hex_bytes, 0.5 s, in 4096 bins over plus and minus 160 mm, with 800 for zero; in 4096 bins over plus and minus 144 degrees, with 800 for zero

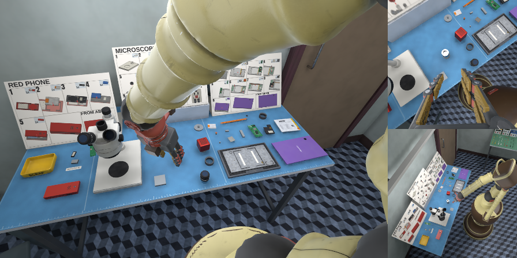R -73 508 404, 11 94 32, 94 1 -35, 50. Base. Camera 695, 1 69 72, 100 -1 0

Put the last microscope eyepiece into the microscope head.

92EC24C057D27528B69F9800800800
